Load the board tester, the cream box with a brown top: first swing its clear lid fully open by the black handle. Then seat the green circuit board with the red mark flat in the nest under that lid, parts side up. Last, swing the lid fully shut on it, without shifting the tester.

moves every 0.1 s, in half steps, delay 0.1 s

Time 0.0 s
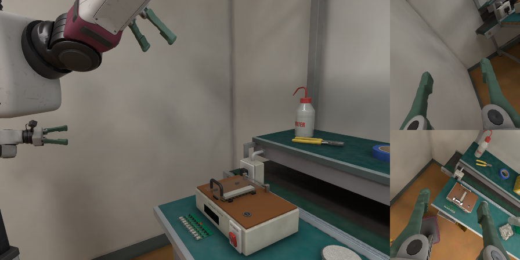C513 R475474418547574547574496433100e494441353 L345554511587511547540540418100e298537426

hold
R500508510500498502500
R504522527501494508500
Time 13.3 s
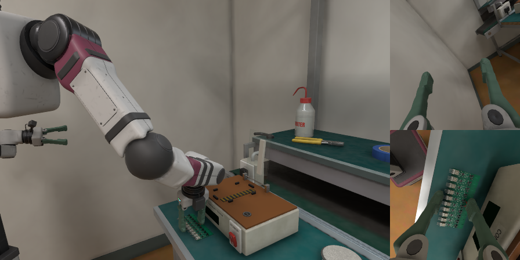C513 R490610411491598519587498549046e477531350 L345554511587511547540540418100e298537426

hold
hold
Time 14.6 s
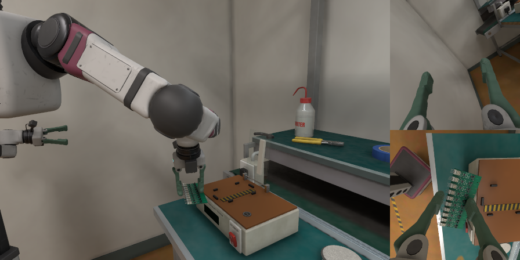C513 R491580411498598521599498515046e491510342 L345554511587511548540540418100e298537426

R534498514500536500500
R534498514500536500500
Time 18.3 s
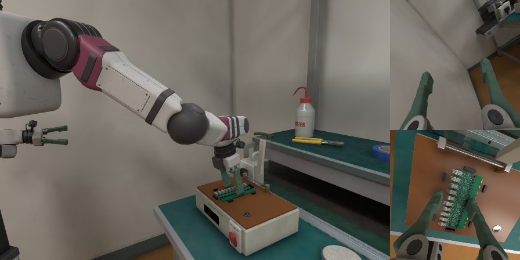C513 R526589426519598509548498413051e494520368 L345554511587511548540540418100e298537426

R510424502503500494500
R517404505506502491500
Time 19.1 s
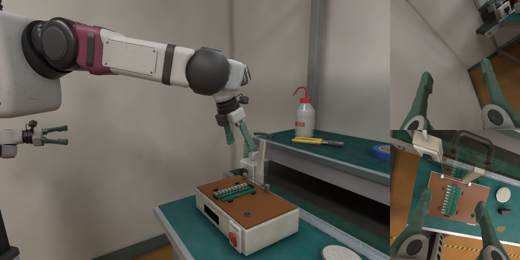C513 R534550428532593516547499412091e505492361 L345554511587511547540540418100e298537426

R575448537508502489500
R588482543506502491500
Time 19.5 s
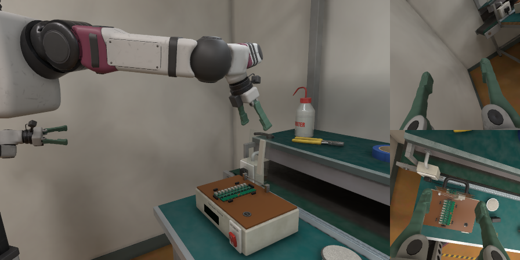C513 R549537435538590520546500411091e507490369 L345554511587511548540540418100e298537426

R524504514
R506500503
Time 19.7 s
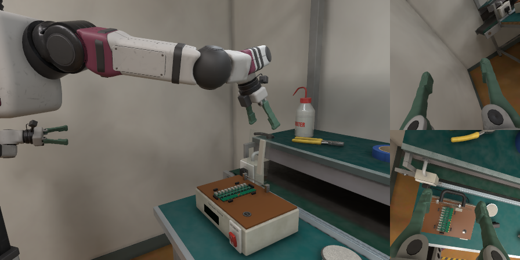C513 R555538438539590521546500411091e507492373 L346554511587511548540540418100e298537426

hold
hold
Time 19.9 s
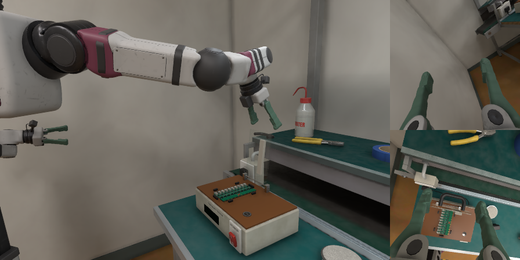C513 R556538439540589521546500411091e507493374 L345554511587511548540540418100e298537426

R504512501500500500496
R506524503
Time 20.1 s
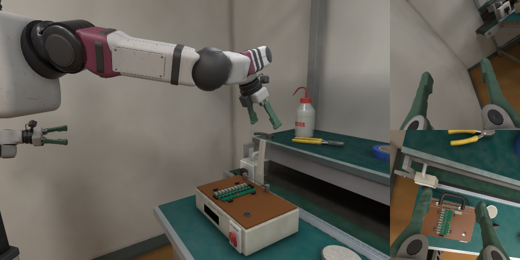C513 R556538439541589521546500411091e507493374 L345554511587511548540540418100e298537426

R506536503
R506540503
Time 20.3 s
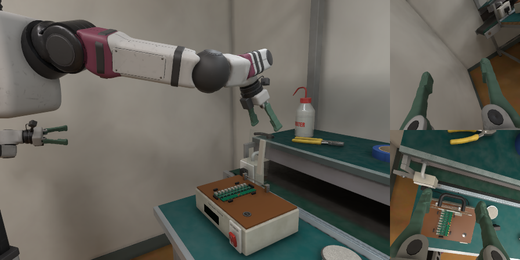C513 R557541439540589521546500411091e507494375 L345554511587511548540540418100e298537426

R504534503
R504524501
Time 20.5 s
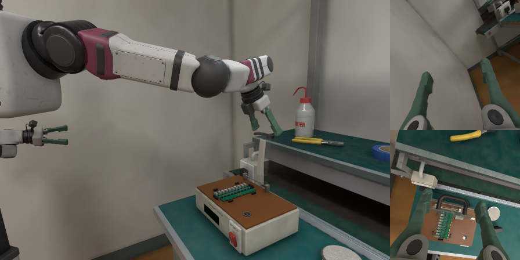C513 R557545439540589521546500411088e506497376 L345554511587511547540540418100e298537426

R502512500
hold
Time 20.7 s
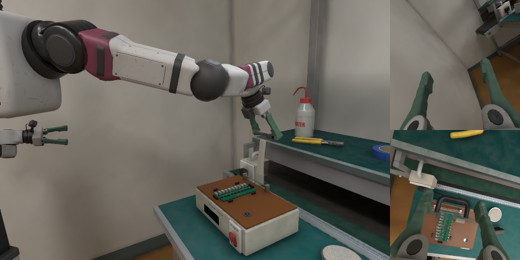C513 R558548439540589521546500411087e505499376 L345554511587511548540540418100e298537426

hold
R498500500500500500478
hold
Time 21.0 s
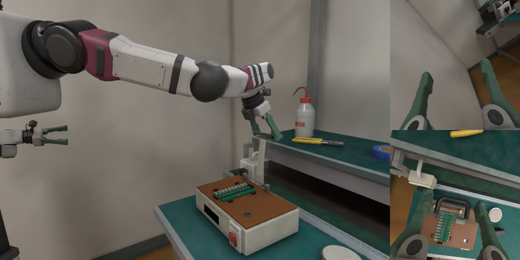C513 R558548439540589521546500411087e505499376 L345554511587511548540540418100e298537426

R500500500
hold
hold
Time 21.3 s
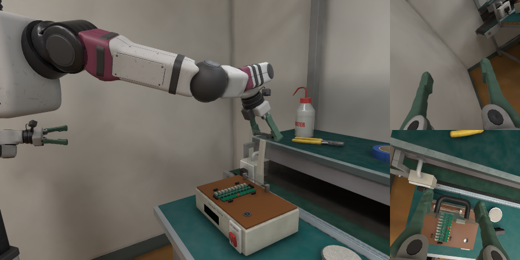C513 R558548439540589521546500411087e505499376 L345554511587511548540540418100e298537426

hold
hold
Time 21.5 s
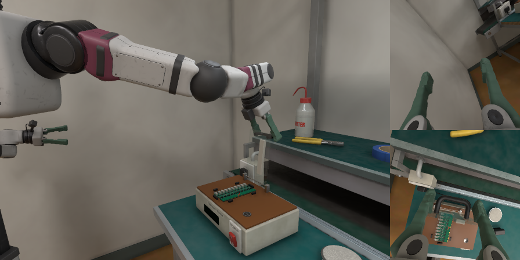C513 R558549439540589521546500411075e505499376 L345554511587511548540540418100e298537426

hold
R498498498
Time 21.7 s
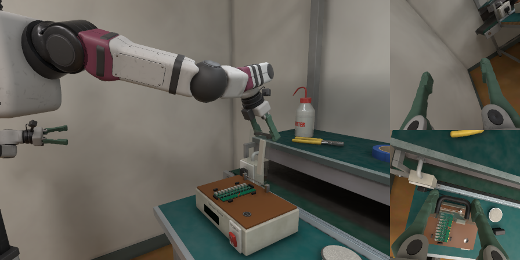C513 R558549440540589521546500411067e505499376 L345554511587511548540540418100e298537426

R491496494500500498500
R480494488
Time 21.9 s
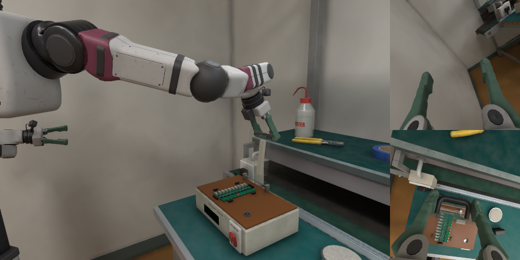C513 R557548440540589521546500411067e505499376 L345554511587511548540540418100e298537426

R465492480
R452492474500500498500
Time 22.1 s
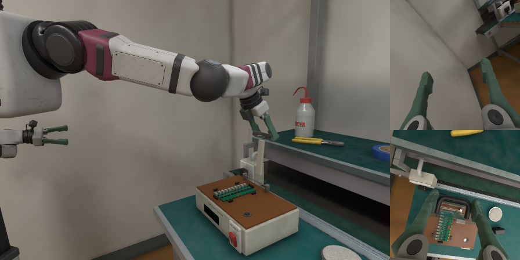C513 R556548439541589521546500411067e505498374 L345554511587511548540540418100e298537426

R442498468
R435502467500500498500
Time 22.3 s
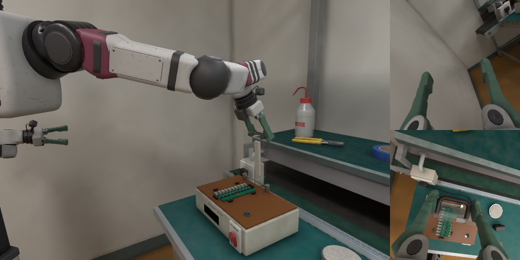C513 R550547436542588521545500411067e505496368 L345554511587511547540540418100e298537426

R433510464500500500497
R435518467500498500500
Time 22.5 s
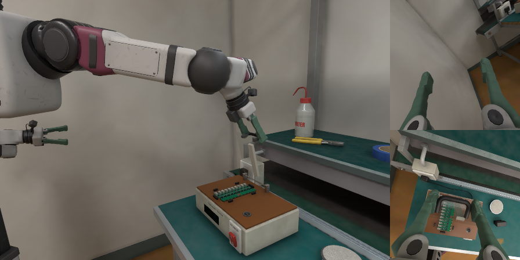C513 R543548432543588522545500411067e505493363 L345554511587511547540540418100e298537426

R437524467500498498500
R439532467
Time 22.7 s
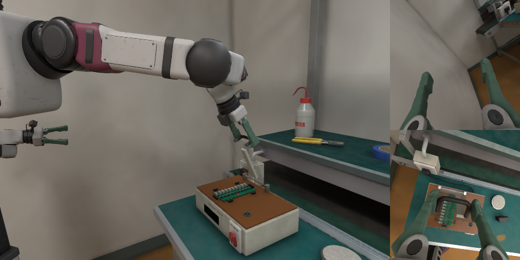C513 R536550429544587522545500411067e505490358 L346554511587511547540540418100e298537426

R442538470500500500500
R446544473502500500500
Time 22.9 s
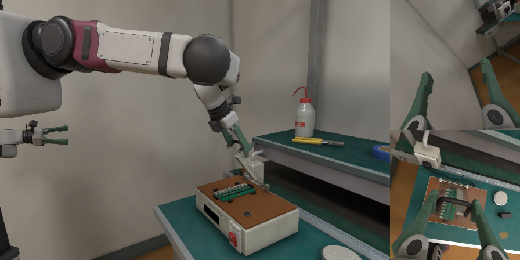C513 R530554425545587523546500411067e504490355 L346554511587511547540540418100e298537426

R451550476502498498500
R457554479
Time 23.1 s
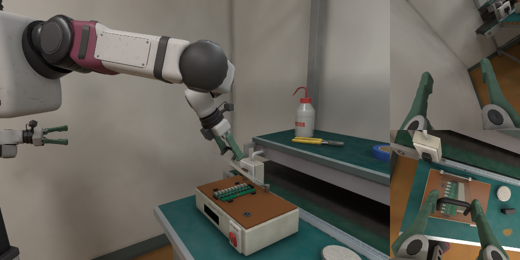C513 R524559422545586523545500411067e502494352 L345554511587511547540540418100e298537426

R463560482500498500500
R468564485500498500500
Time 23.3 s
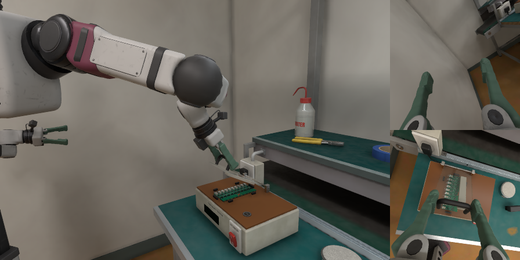C513 R519565420546585523545500411067e499500350 L345554511587511547540540418100e298537426

R478558488
R483552491502498500500
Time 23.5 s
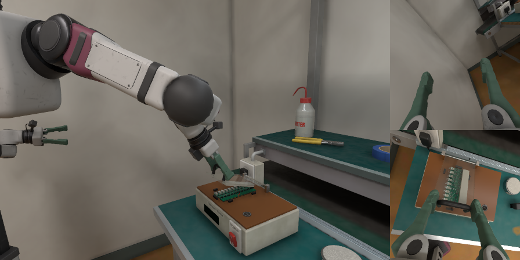C513 R516572418547585523545500411067e495509347 L345554511587511547540540418100e298537426

R489540494
R492526497
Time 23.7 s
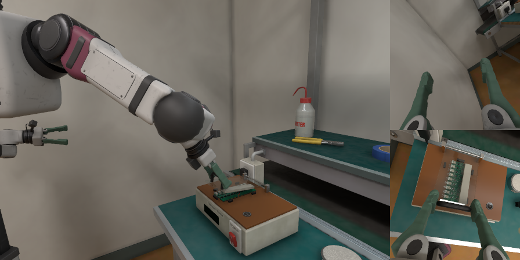C513 R514578417548585524545500410067e490514346 L345554511587511548540540418100e298537426

R494510497
hold
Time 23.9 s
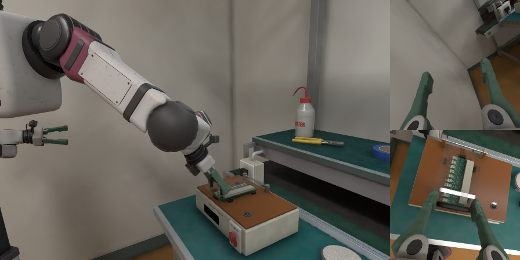C513 R514581417548584524545500411068e488517346 L345554511587511548540540418100e298537426

hold
R496498499
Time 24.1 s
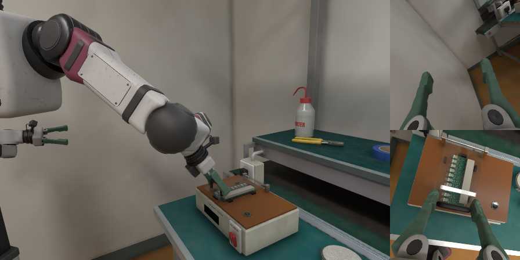C513 R514582417548584524545500411067e488517346 L346554511587511548540540418100e298537426

R496498499500498502516
hold
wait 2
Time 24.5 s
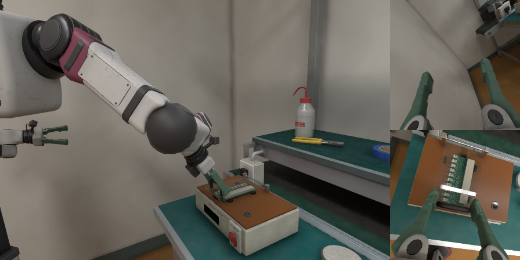C513 R514582417548585524545500411067e488518346 L346554511587511548540540418100e298537426

hold
hold
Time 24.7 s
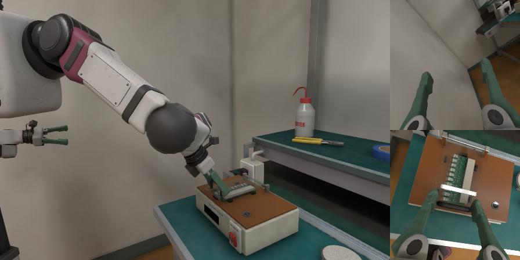C513 R513582417547585524545500411074e488517345 L345554511587511548540540418100e298537426

hold
hold
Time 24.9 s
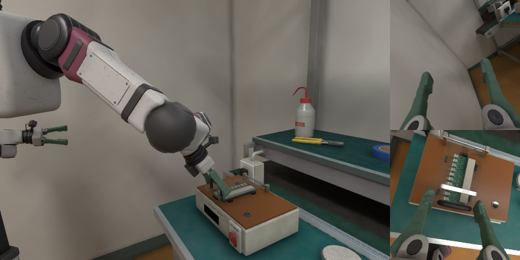C513 R513581417547585524546500411083e488517345 L345554511587511548540540418100e298537426

R500498500500500500516
R498482498
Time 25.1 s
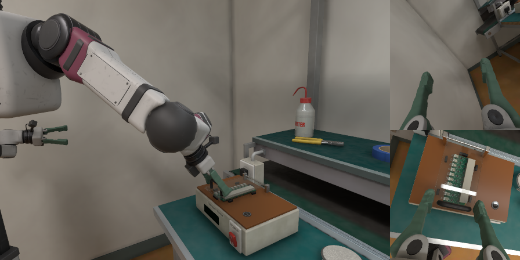C513 R513582417547585524546500411083e488517345 L345554511587511548540540418100e298537426

R494462497
R490440496
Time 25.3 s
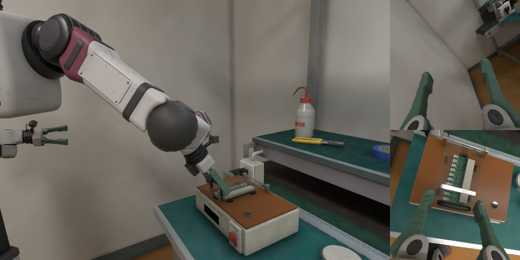C513 R513580417547585525546501411083e489516345 L345554511587511548540540418100e298537426

R489422494
R487416494
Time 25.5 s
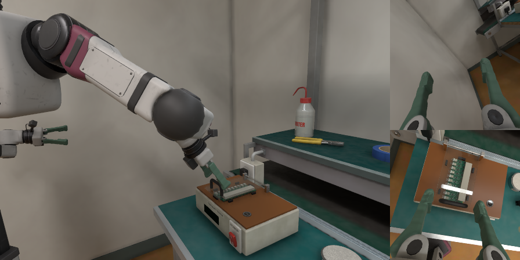C513 R512573416547585525546501411088e493510345 L345554511587511548540540418100e298537426

R487420494
R489438494
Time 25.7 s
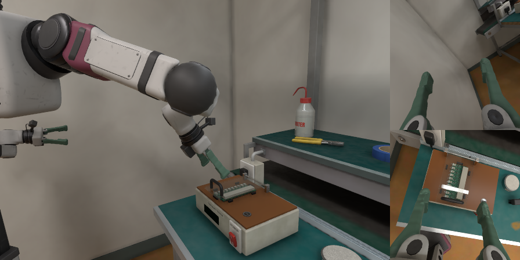C513 R511564415547585525546501411099e498499346 L345554511587511548540540418100e298537426

R490458496
R496478497
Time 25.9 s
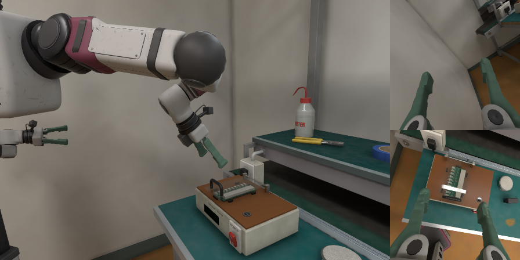C513 R509557415547585525546500411099e502488348 L345554511587511548540540418100e298537426

hold
hold
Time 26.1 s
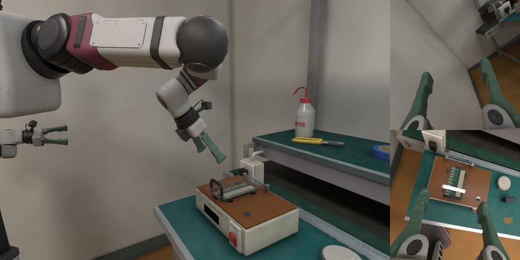C513 R509554414547585524546501411099e503483350 L345554511587511548540540418100e298537426

hold
hold
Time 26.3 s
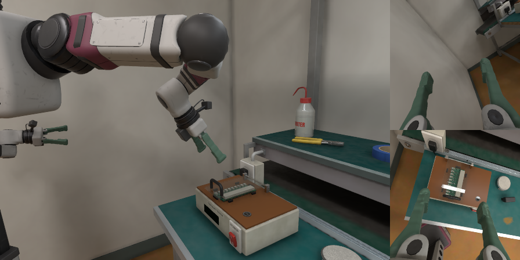C513 R509554414547585524546501411099e503483350 L345554511587511548540540418100e298537426

hold
hold
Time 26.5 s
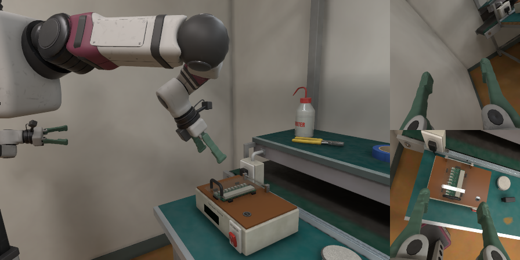C513 R509554414547585524546501411099e503483350 L345554511587511548540540418100e298537426

hold
hold
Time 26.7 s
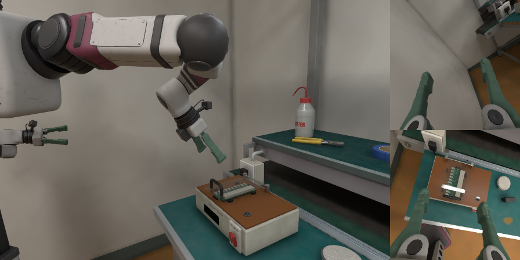C513 R509554414547585524546500411099e503483350 L345554511587511548540540418100e298537426

hold
hold
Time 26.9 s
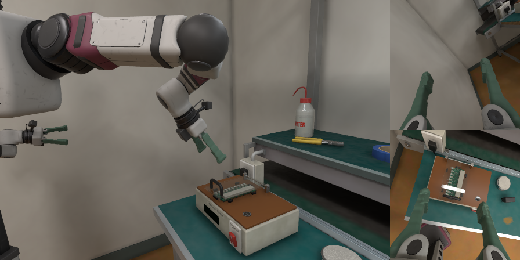C513 R509554414547585524546500411099e503483350 L345554511587511548540540418100e298537426

hold
hold
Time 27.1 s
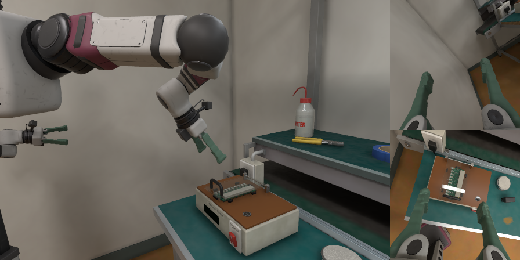C513 R509554414547585524546500411099e503483350 L345554511587511548540540418100e298537426

done
